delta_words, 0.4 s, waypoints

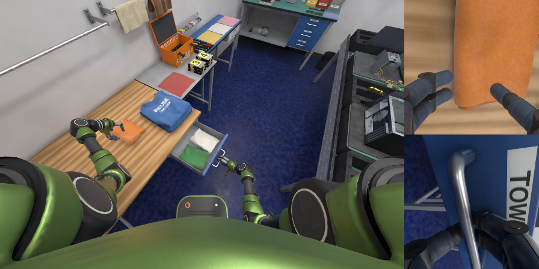R 126 958 344, -71 31 63, -23 -95 21, 0, tips 0 -5 141, 12 -5 142, -12 -3 143. L -549 776 451, 9 99 14, 53 -17 83, 44, tips 0 31 146, 12 -30 147, -12 -30 147. Base. Head 0 60. Camera 1681, 0 87 50, 100 0 0

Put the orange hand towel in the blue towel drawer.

R right 1 up 1 near 1 tipaway 0t500523484i500484489m500483488 L left 29 down 10 away 14 tipleft 1 open 1t500500500i500500500m500500500 B500500500
